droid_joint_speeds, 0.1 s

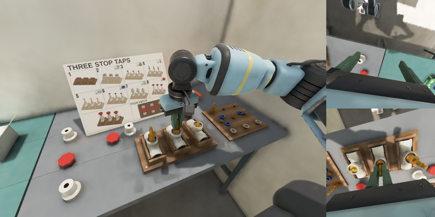R joints 129 43 -89 106 97 -94 62, 504 -200 914, 0 0 -100, -1 100 0, 11. L joints 140 64 -80 134 -66 103 -106, 349 260 995, 0 0 -100, 0 100 0, 110. Torso joints 333. Base. Camera 218 -32 1245, 73 -29 -62, -37 -93 0

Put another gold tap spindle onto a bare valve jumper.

[0.00, -0.01, 0.00, -0.01, 0.00, -0.01, 0.01, 0.78, 0.00, 0.00, 0.00, 0.00, 0.00, 0.00, 0.00, 0.00, 0.000, 0.000, 0.000, 0.00]
